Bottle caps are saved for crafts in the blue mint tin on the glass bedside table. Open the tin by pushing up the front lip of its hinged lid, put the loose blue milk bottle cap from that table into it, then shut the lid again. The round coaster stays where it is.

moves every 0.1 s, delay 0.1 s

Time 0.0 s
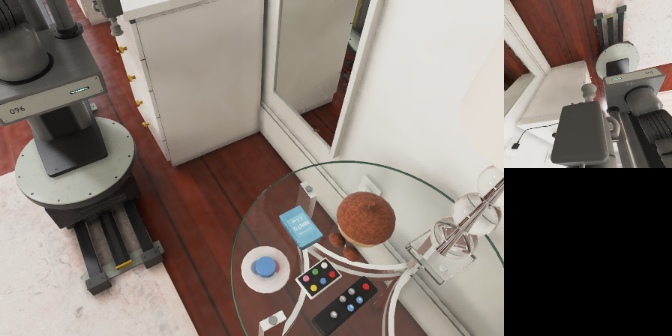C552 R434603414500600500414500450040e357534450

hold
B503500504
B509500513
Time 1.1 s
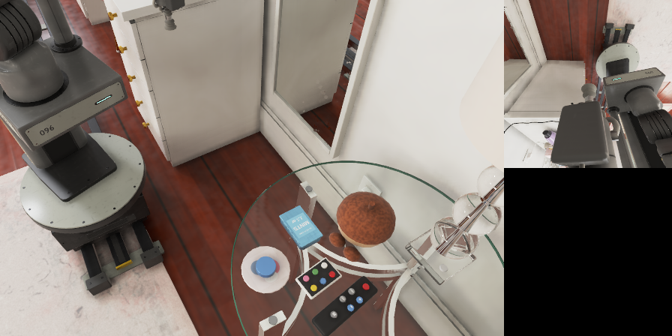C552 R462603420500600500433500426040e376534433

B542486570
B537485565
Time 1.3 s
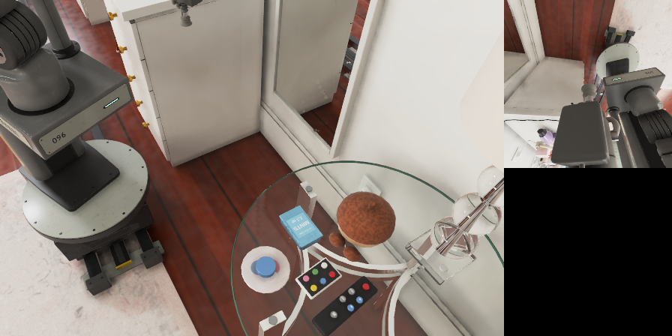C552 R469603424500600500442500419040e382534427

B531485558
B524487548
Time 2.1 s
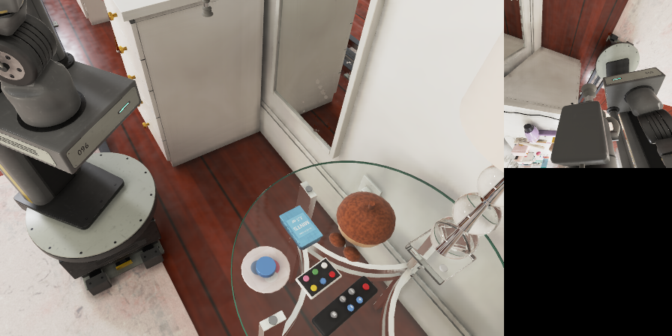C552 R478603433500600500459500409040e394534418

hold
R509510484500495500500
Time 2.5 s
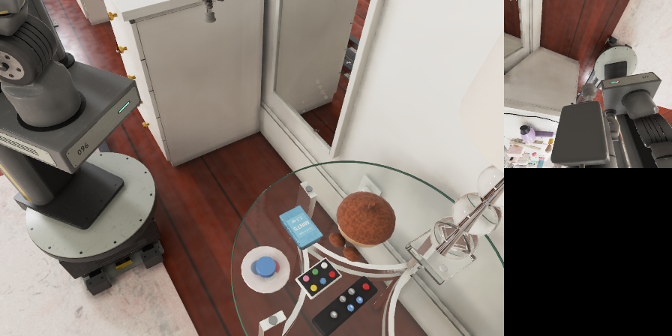C552 R480606428500600500464500407040e395534417

R521523462500488500500
R521523462500488500500
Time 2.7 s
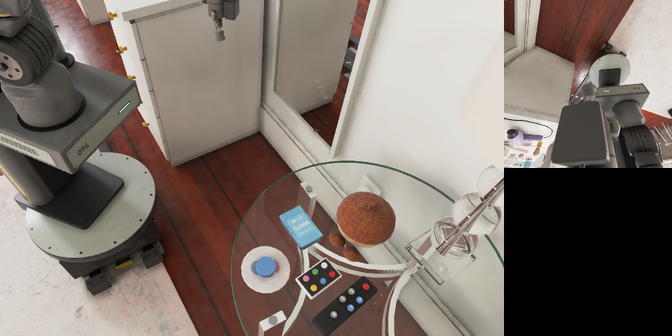C552 R485612419500600500473500404040e401535415

R521523463500488500500
R521523463500487499500
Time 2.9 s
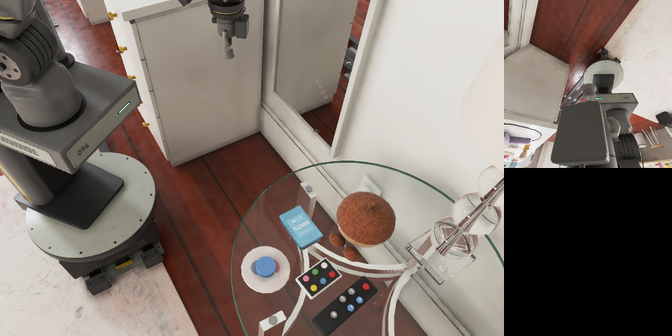C552 R490617411499600500482500402040e407537412

R521524463500487499500
R521525464500488499500
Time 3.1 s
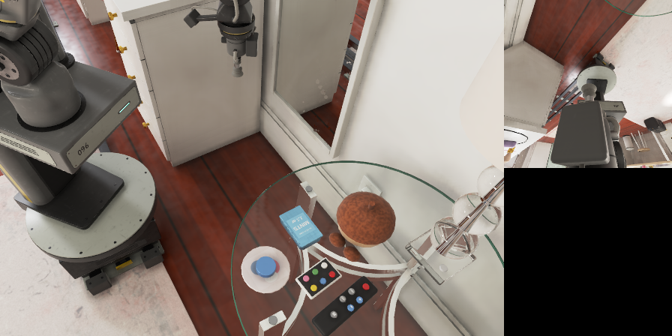C552 R495622403500600501493501400040e413540409

R521525464499488500500
R521525464499488500500
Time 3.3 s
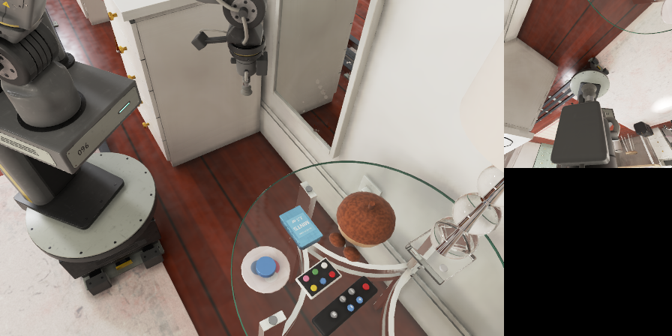C552 R500628395500600501502501400040e418544405

R521526464500488499500
R520526464500488499500
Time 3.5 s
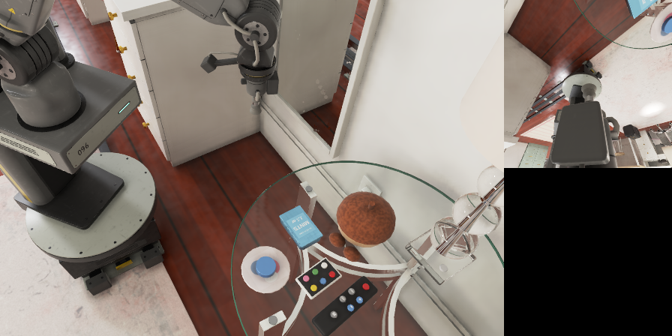C552 R505633387500600500511500401040e425548401

R520526464500488500500
R520527465500488500500
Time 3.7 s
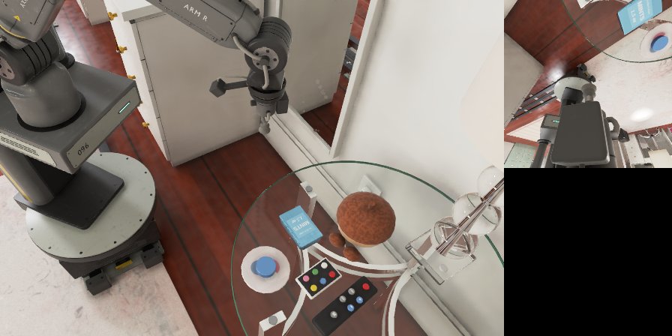C552 R509639378500600500521500402040e430554397

R520529466500488499500
R519530467499488499500
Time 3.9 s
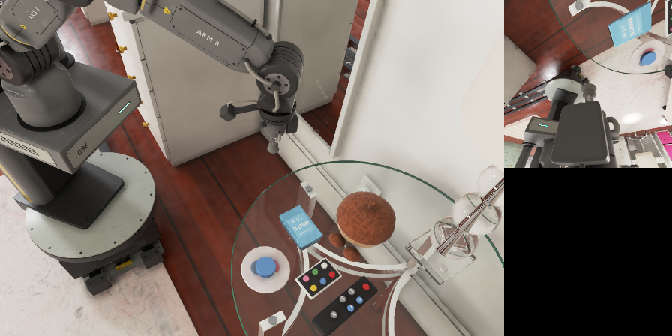C552 R514645371499600501530501405040e435560392

R518530469499488499500
R516529474500488500500
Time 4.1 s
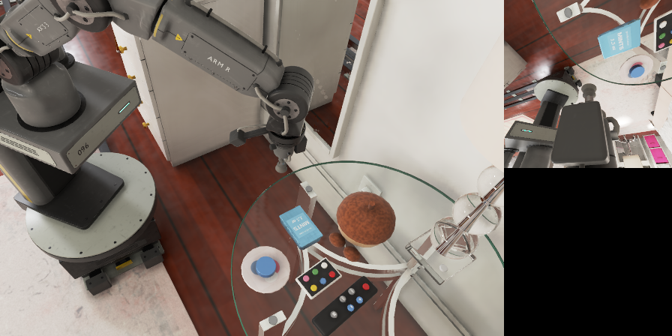C552 R518652363500600500539500408040e440568387

R512527478500488500500
R509521486
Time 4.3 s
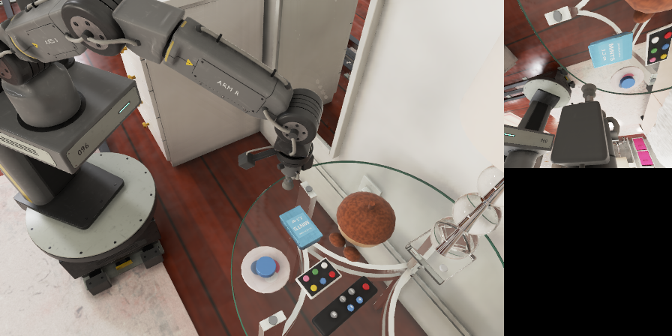C552 R522659358499600501547501412040e444577383

R505514492499498499500
R502508496
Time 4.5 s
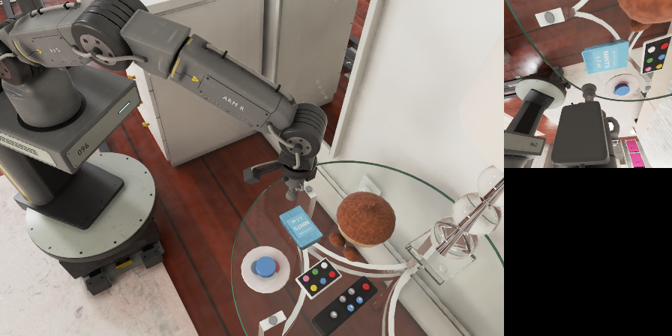C552 R523663355499600500551501414040e446582381

R501503498
hold
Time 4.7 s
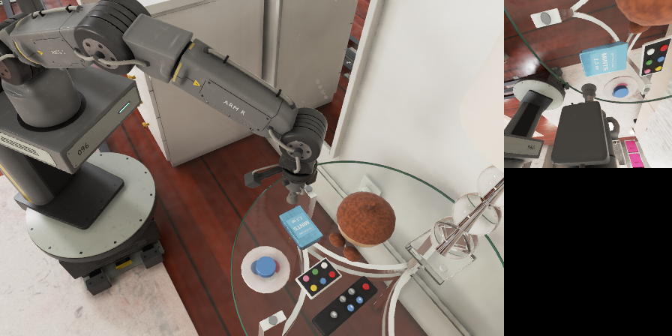C552 R524664354500600500551500414040e446584381

hold
R500500500
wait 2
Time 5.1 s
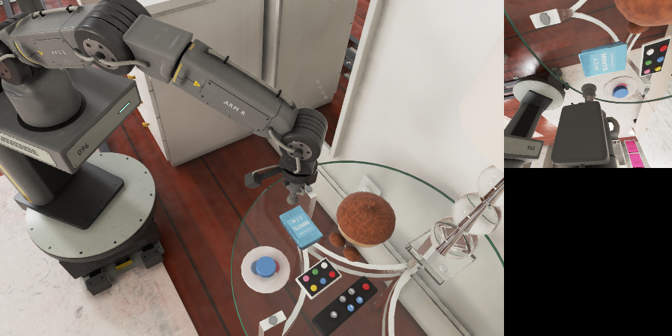C552 R524664354500600500551500414040e446584381

R503518499
R506534499500500500460
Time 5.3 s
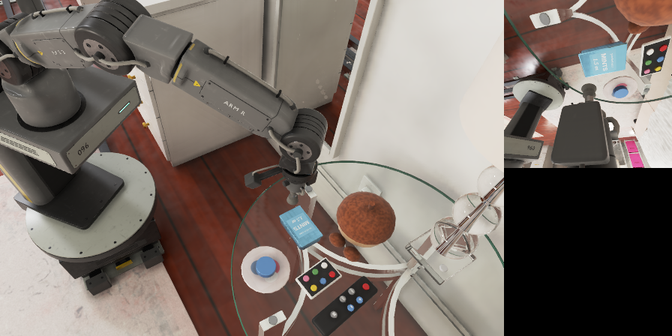C552 R524665354500600500551500414040e446584381

R505533499500501500500
R502522500
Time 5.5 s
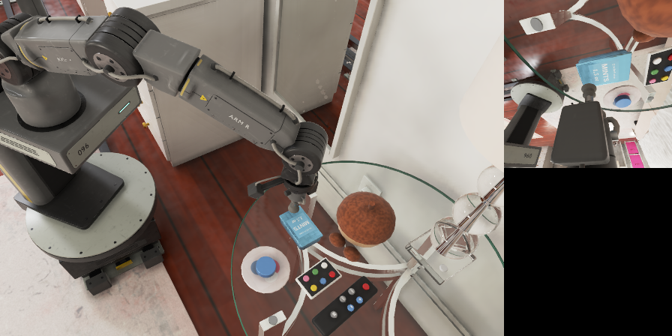C552 R525674354500600500551500414040e448590381

R501515500
R500510500
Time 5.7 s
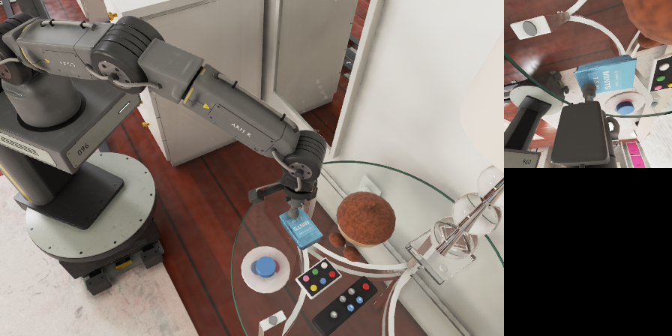C552 R526678354500600500550500413000e450594380

hold
R500502500
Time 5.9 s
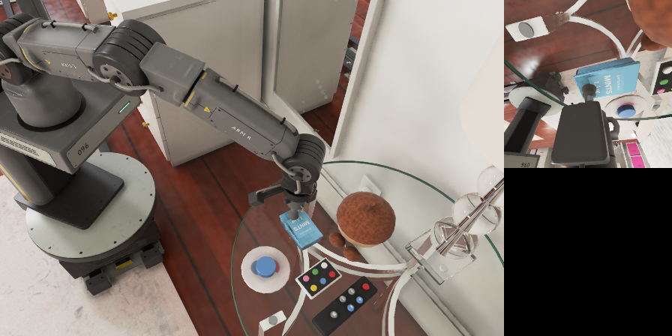C552 R526680354500600500550500413000e450595380

hold
hold
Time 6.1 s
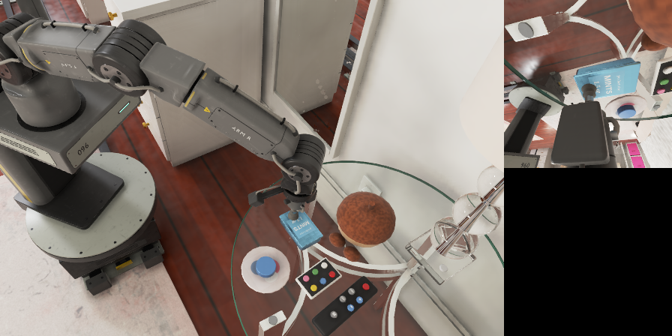C552 R526680354500600500550500413000e450595380

R497496505508500504500
R495491510515500508500
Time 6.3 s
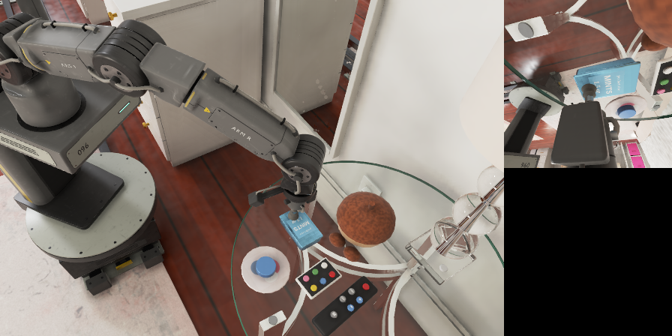C552 R525679354499600502550502413000e450595380

R495489510517500510500
R495490508516500509530
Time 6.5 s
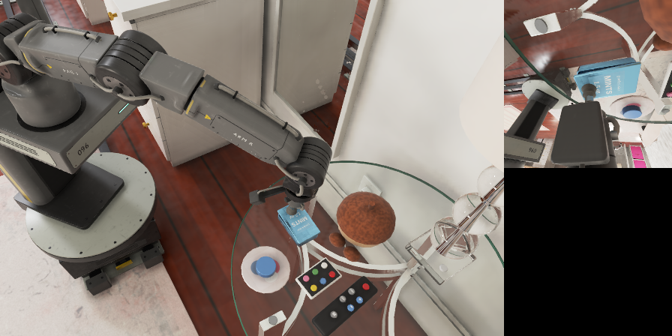C552 R524677357492599514550516415000e450599379

R496494505510500506500
hold
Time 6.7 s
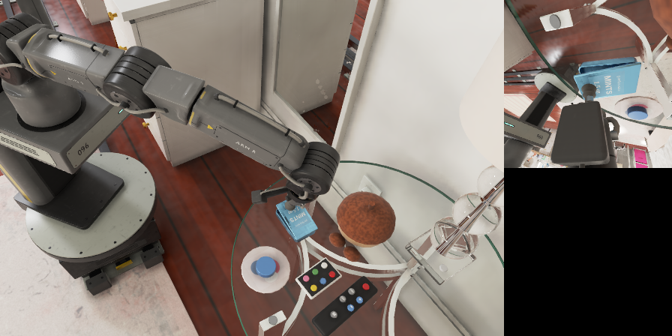C552 R523675358486596524548528417000e451607378

hold
hold
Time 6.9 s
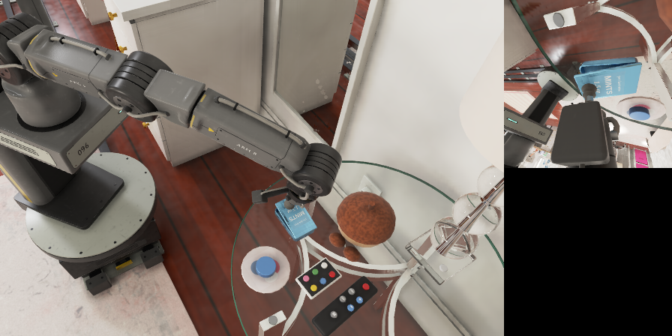C552 R523675358485596525548529417040e451609379

hold
hold
R500499499
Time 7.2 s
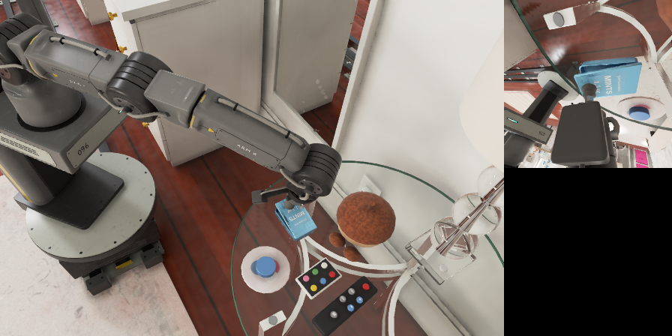C552 R523675358485596525548529417040e452609379

R500497499
R501494499
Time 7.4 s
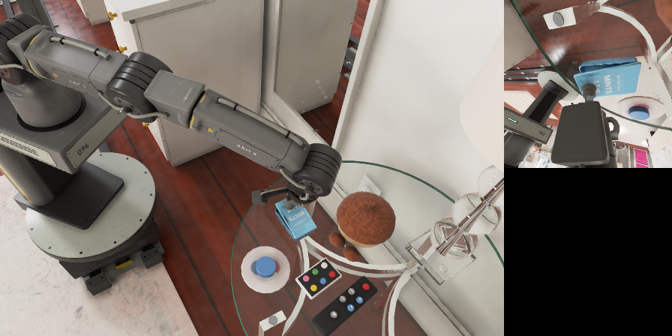C552 R523674358485596525548529417040e452610379

R501492498499500499500
R500494501495500497500
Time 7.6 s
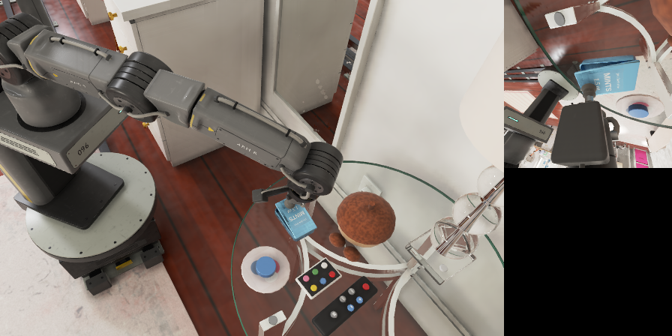C552 R523673358485596525548529417040e452610379

R498497504490500494500
R496499507487500492500
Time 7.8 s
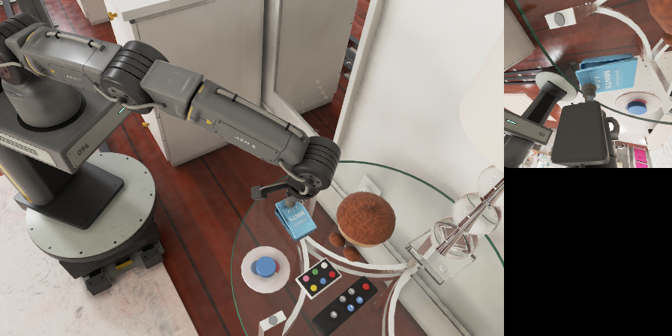C552 R523672358488597520549523416040e451604378

R495499508485500492500
R495499508484500491500
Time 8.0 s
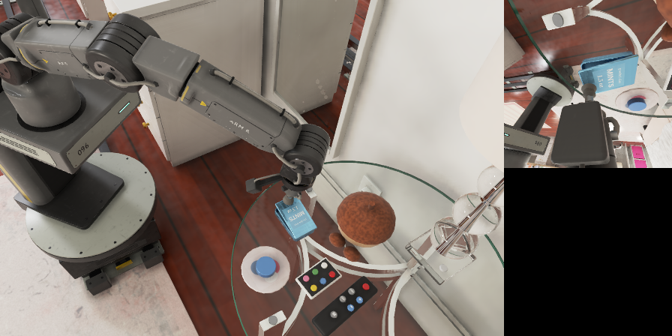C552 R522672360495599510550511414040e448592379

R495500508483500491500
R495501508483500491500
